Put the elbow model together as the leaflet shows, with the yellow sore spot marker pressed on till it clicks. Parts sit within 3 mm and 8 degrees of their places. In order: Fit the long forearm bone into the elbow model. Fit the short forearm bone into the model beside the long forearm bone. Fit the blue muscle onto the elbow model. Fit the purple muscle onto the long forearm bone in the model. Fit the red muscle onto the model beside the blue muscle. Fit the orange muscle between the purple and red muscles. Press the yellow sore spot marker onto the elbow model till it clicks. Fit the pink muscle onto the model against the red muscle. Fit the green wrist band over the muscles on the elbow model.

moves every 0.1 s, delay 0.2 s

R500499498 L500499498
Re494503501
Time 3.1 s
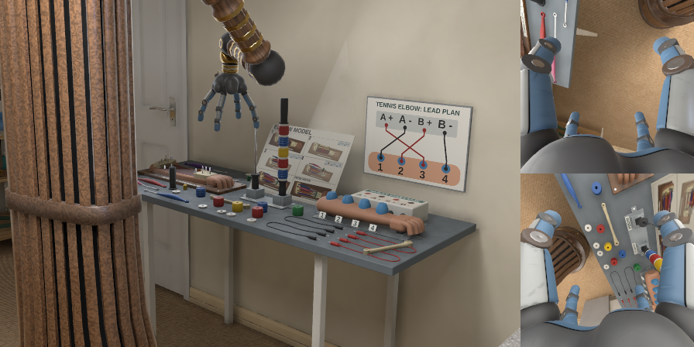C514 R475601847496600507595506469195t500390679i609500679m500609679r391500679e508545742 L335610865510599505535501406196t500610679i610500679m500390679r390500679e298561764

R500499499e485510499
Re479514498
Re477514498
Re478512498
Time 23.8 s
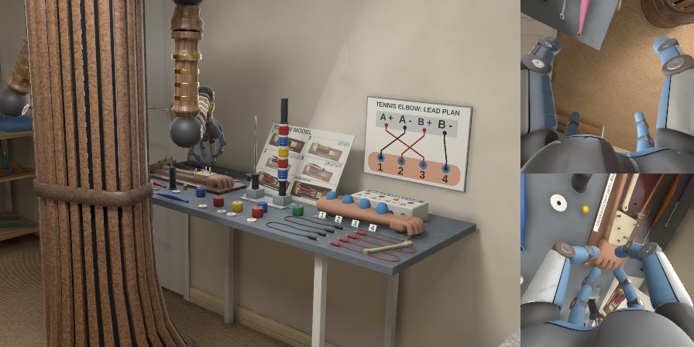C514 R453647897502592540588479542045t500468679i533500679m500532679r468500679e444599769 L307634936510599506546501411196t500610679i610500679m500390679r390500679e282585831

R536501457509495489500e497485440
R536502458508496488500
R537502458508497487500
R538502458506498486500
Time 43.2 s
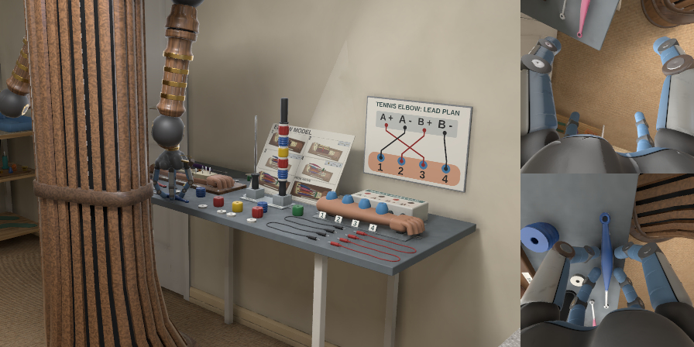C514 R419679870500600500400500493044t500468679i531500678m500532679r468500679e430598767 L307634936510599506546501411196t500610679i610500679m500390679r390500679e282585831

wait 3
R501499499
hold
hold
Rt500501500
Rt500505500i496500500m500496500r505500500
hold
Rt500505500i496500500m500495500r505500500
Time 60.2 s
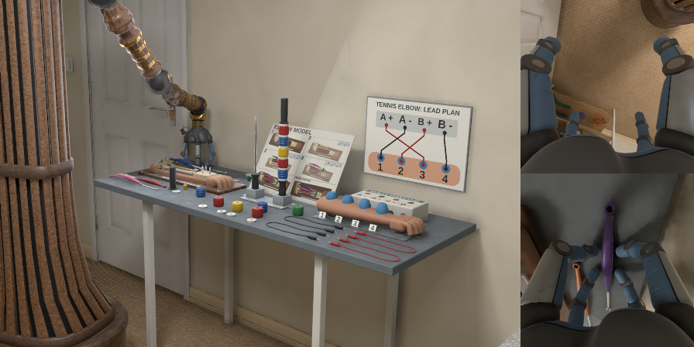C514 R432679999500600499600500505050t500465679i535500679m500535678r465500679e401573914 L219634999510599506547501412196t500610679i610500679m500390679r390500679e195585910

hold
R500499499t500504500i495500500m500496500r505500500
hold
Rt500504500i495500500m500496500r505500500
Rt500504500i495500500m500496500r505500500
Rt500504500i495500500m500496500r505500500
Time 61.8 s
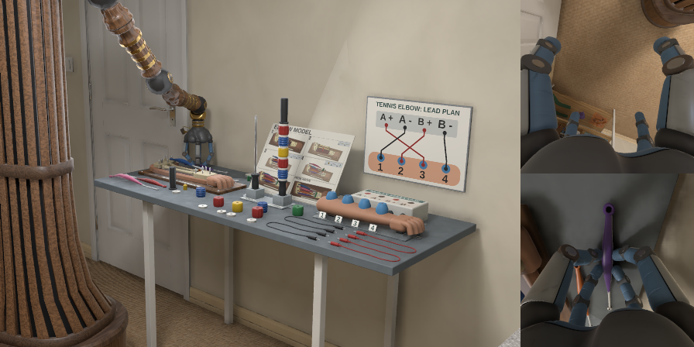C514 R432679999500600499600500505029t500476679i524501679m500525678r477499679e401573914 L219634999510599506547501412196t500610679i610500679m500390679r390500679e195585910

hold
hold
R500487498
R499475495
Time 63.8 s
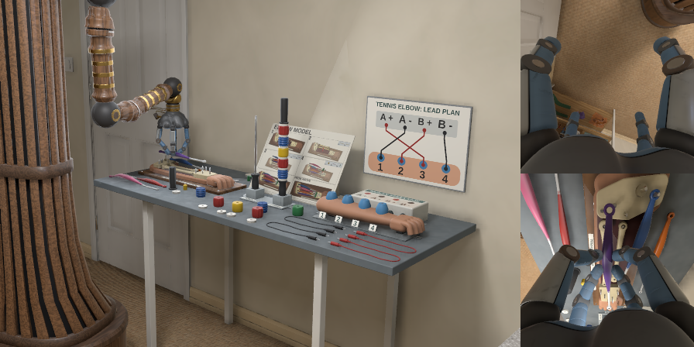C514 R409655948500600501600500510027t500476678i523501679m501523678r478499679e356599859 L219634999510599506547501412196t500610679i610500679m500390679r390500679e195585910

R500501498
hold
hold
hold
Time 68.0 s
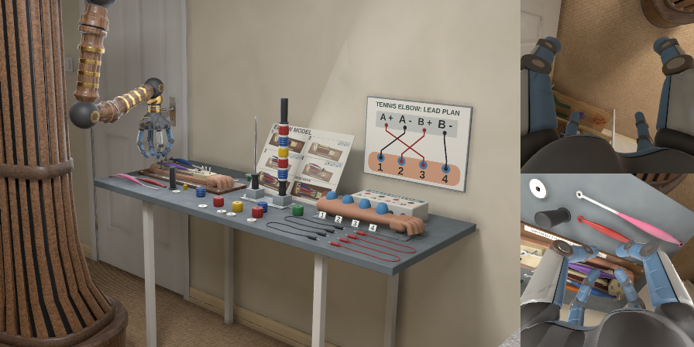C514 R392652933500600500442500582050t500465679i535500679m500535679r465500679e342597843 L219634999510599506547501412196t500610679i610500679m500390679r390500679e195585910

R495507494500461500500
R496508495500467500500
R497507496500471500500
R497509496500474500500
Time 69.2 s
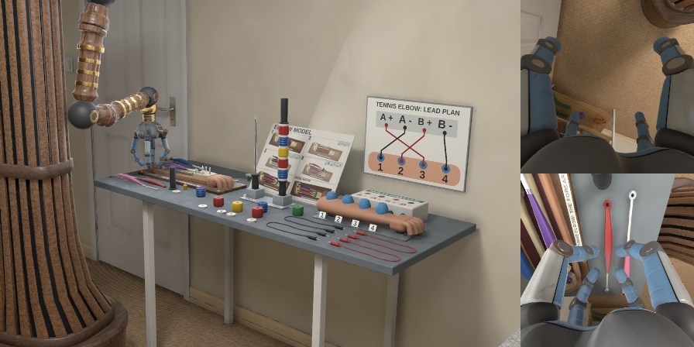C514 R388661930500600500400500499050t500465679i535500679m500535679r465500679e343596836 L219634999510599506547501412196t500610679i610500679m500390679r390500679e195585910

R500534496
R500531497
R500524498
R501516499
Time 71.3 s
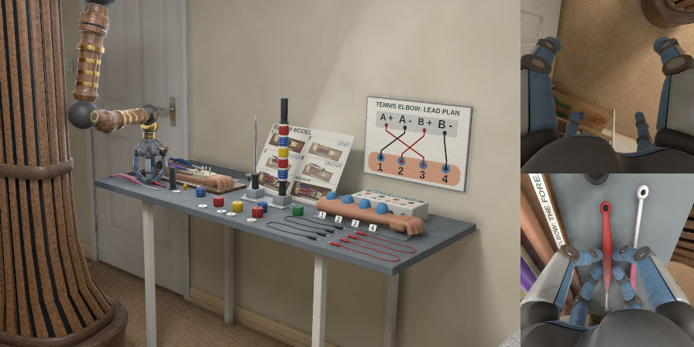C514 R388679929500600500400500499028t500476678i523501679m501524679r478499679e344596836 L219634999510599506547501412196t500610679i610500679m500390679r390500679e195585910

Ri488497494
hold
hold
R501487499500501500500
R501472500500503500500i489496494m498491495r510503494
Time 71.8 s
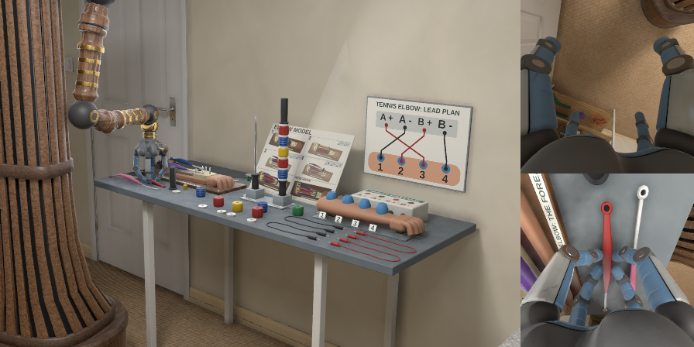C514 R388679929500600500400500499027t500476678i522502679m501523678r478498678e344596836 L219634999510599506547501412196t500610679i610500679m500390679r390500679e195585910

R502460502500511500500
R503453504500521500500
R505457508500533500500
R507466510499541501500m497491496r510504496
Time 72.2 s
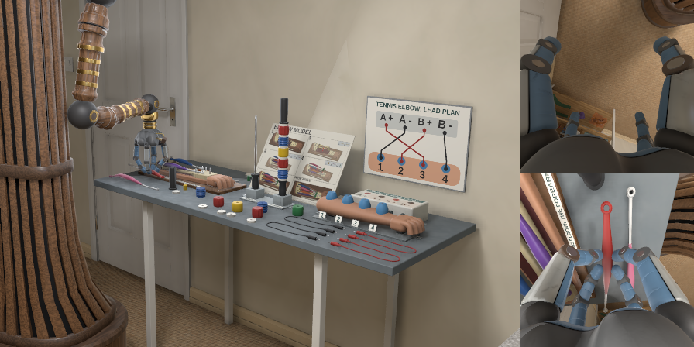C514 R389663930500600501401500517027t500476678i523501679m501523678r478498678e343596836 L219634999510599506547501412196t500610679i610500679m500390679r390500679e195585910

R509475511499544501500
R509481511500544500500
R510485511500544500500
R512487511500544501500t500508496i488495494
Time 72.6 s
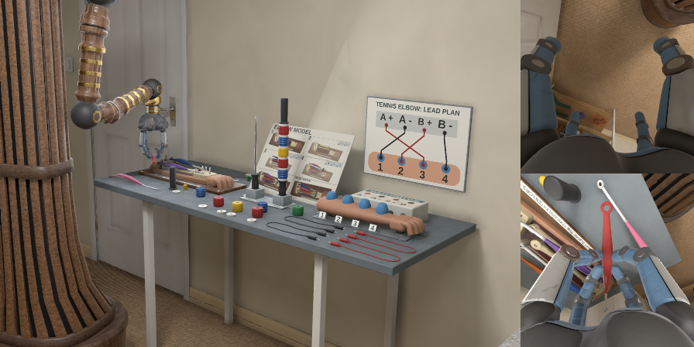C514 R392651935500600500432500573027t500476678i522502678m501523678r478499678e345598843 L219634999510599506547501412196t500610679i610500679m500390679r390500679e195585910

R516489512500544501500
R520492513500544500500
R523495514500543500500
R524498515500543500500
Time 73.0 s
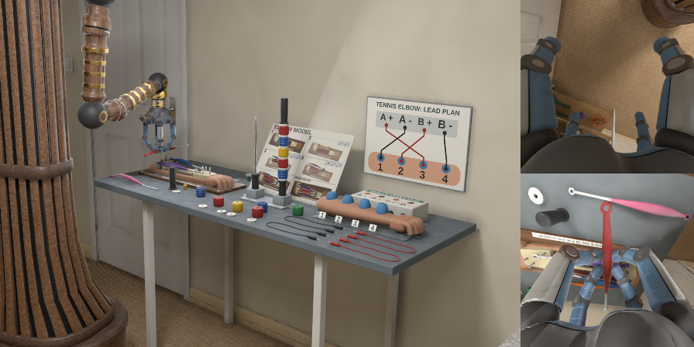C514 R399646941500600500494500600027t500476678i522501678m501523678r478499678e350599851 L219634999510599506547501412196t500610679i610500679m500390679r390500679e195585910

R524500515500544500500
R523502514500544500500
R520504513501544500500i489494494m496491495r510505495
R519506512501544500500
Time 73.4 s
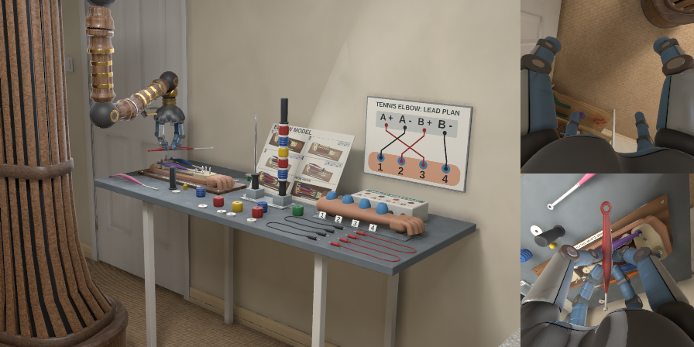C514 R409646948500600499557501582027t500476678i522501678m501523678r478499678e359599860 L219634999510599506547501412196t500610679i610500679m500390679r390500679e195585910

R517511511500544500500
R514516510500542500500
R509520508501535500500
R506521505501527499500
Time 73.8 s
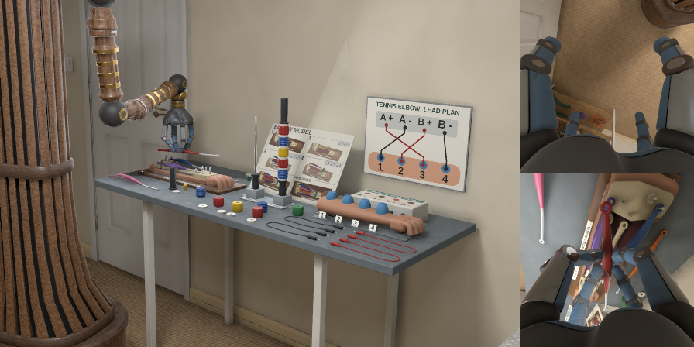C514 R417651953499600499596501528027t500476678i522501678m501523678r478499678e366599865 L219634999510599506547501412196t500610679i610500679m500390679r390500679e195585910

R503513501501515499500
R501504499
hold
hold
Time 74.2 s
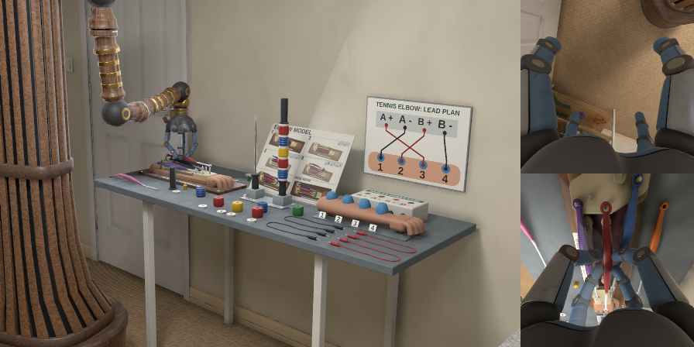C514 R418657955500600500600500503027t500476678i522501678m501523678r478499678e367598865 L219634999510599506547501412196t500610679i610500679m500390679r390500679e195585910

R500502498500499500500i489493495m495491496r510505495
R499506499
R499509499500499500500
R500511499
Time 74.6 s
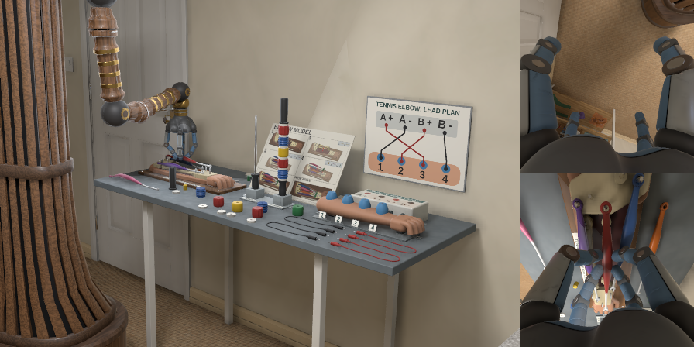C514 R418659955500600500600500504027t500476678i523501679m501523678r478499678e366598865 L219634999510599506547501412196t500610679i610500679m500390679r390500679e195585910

R501512498
R501511498
R500506499
hold
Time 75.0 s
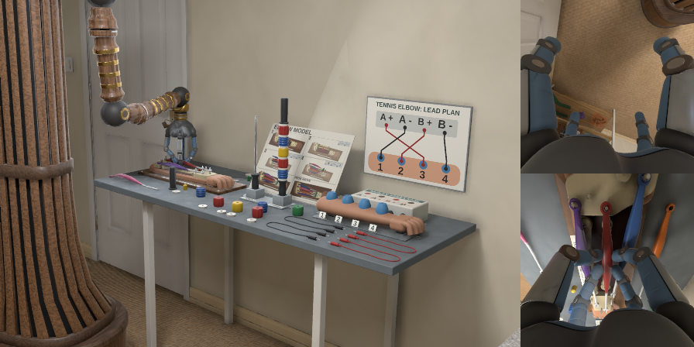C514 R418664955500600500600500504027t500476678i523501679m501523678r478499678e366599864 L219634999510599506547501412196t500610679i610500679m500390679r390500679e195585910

hold
hold
Rt500504498i495496498m497495498r505503498
Rt500499500i499500500m500499500r501500500
Ri501500500m500501500r499500500
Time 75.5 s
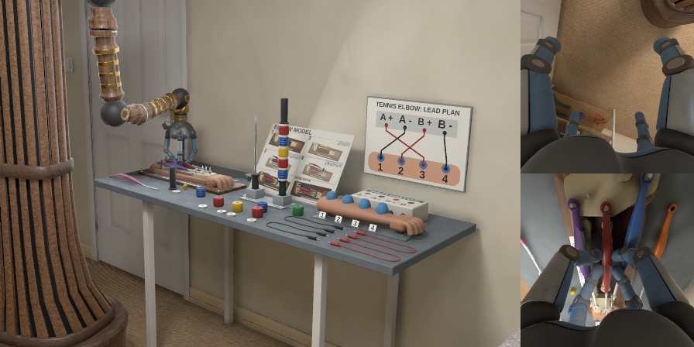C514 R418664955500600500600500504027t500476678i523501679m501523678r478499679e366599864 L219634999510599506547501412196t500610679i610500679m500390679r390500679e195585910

R501500499t500499500i502500500m500502500r498500500
Rt500498500i502500500m499503500r498501500
Rt500497500i504499500m499504500r497501500
Rt500491500i512499500m499511501r490501500
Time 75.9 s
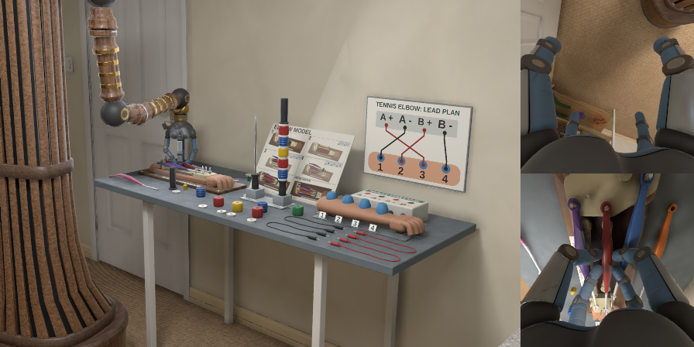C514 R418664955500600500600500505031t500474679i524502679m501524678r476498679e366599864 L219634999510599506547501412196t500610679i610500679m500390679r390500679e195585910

Ri515498500m499513501
Ri515499501m500514501
Ri513500502m501513502r497501500
R502495500i511501503m501511503
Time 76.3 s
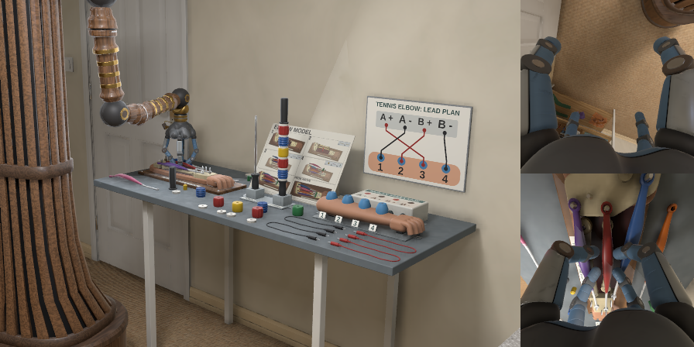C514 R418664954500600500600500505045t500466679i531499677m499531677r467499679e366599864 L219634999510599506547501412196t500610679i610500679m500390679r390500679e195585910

R503485501i510502503m501510503
R510478506i508504503m502506502
R520475513i499502501m501496500
R529479522i494500500m500493500
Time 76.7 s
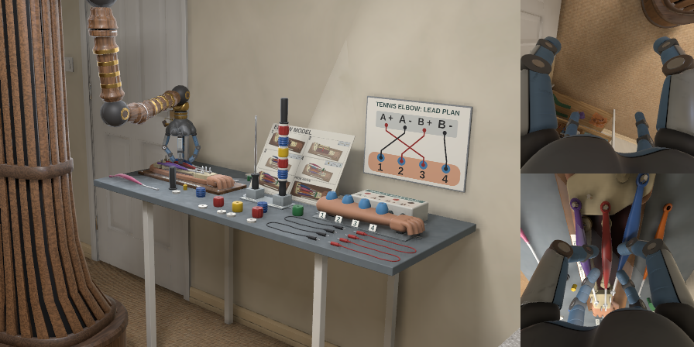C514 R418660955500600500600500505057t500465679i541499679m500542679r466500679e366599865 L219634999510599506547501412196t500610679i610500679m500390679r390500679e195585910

R534489529i493499499e541490529
R534501532m500496499
R532512532
R524519529m500499500
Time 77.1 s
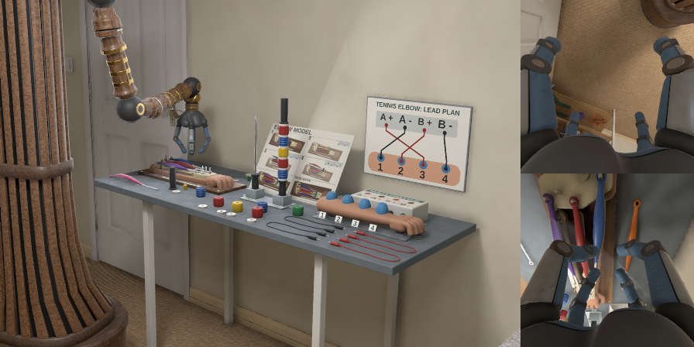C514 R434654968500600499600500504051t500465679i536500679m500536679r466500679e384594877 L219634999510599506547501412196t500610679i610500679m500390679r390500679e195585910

R516523519i499500500
R508519510
R503509503
hold
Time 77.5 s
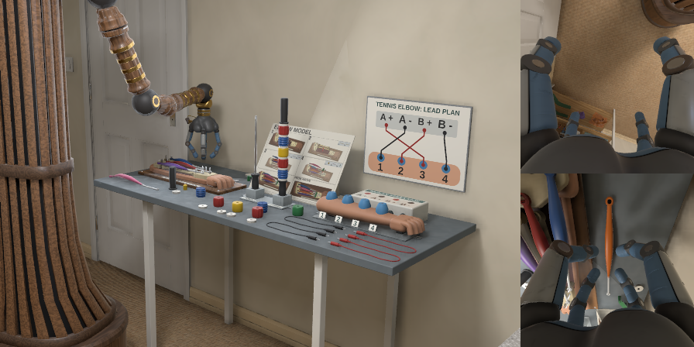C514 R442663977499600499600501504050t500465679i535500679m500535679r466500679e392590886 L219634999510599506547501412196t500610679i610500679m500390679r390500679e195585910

hold
hold
R500513498
R500526498
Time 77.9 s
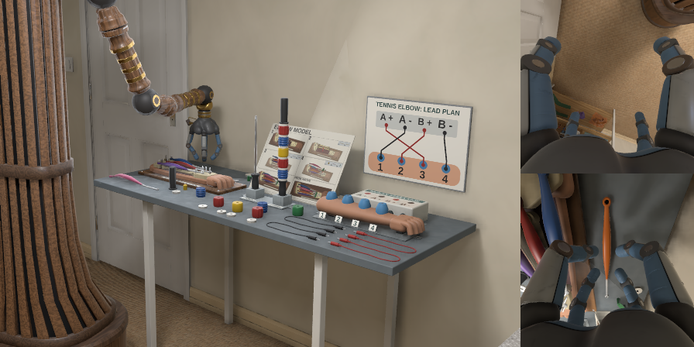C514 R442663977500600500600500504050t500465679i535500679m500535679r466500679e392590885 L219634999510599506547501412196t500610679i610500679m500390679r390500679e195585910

R500529498501501500500
R500524498
R500519498
R500514498
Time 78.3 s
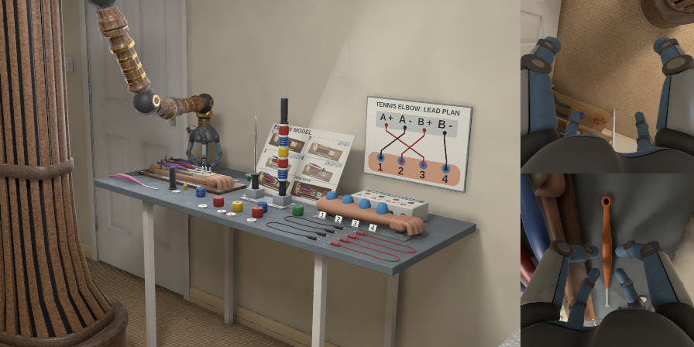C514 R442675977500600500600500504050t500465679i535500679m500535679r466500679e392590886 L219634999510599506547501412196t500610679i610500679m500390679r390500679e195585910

R500507499
hold
hold
hold
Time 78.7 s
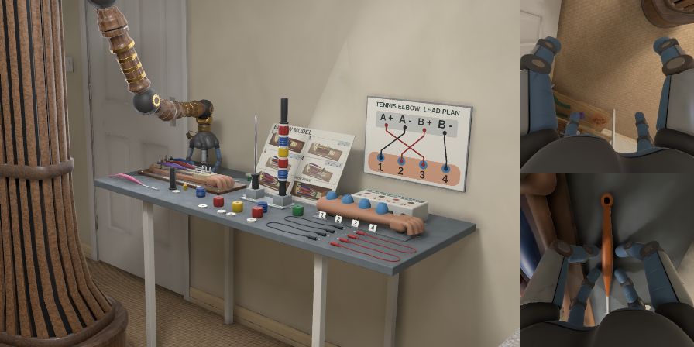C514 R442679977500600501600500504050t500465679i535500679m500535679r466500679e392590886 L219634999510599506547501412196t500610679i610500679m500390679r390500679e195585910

Rt500502500i497500500m500497500r503500500
Rt500505500i495500500m500494500r505500500
Ri495500500
Rt500505500i495500500m500494500r505500500
Rt500505500i495500500m500494500r505500500
Rt500505500i495500500m500494500r505500500
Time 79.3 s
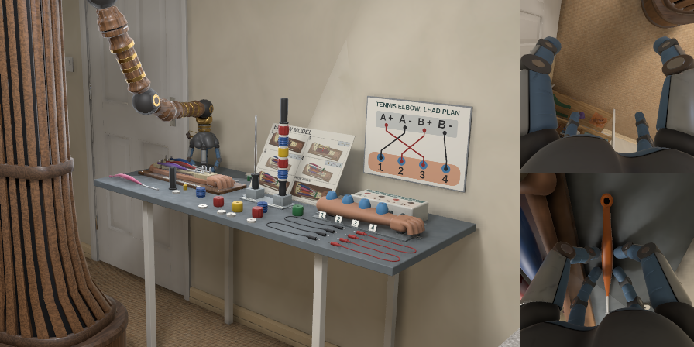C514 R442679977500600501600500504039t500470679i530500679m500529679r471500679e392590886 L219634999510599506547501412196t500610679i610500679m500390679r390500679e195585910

Rt500505500i495500500m500494499r505500500
Rt500500501i494500500m500498499r505500500
Rt500502499i497500498m500496498r503500498
Rt500505497i493500496m499492496r507500496
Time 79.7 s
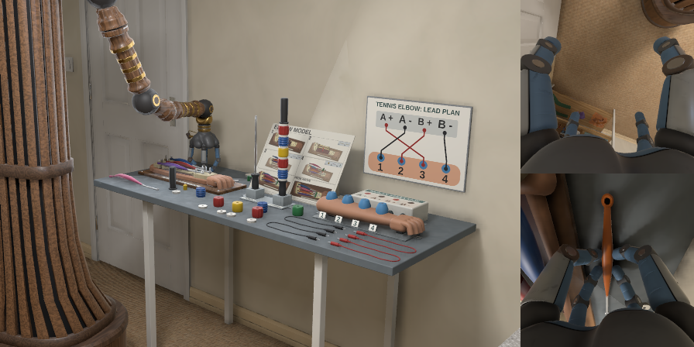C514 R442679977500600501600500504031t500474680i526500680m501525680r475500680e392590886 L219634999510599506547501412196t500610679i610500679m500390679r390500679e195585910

Rt500508495i489500493m499488494r511500493
Rt500508496i489499494m499488494r511501494
Ri490498495r510502495
hold
